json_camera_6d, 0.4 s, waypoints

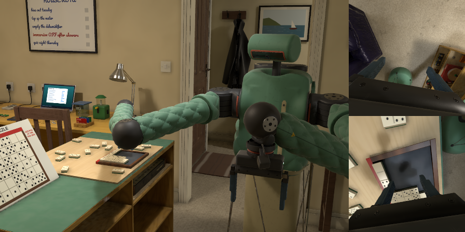R -253 161 1912, -1 98 22, 93 9 -35, 66. L 209 213 925, -1 97 22, -93 -9 35, 110. Base. Camera 652, 1 -98 -22
{"right": {"position": [-0.253, 0.161, 1.912], "rotation": [0.362, -0.200, 0.911, 0.932, 0.088, -0.351], "gripper": 0.066}, "left": {"position": [0.209, 0.213, 0.925], "rotation": [-0.362, 0.205, -0.910, -0.932, -0.087, 0.351], "gripper": 0.110}, "base": [0.000, 0.000, 0.000]}

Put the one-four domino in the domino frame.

{"right": {"position": [-0.201, 0.146, 2.038], "rotation": [0.416, -0.201, 0.887, 0.910, 0.100, -0.403], "gripper": 0.066}, "left": {"position": [0.209, 0.212, 0.925], "rotation": [-0.362, 0.205, -0.910, -0.932, -0.088, 0.351], "gripper": 0.110}, "base": [0.000, 0.000, 0.002]}
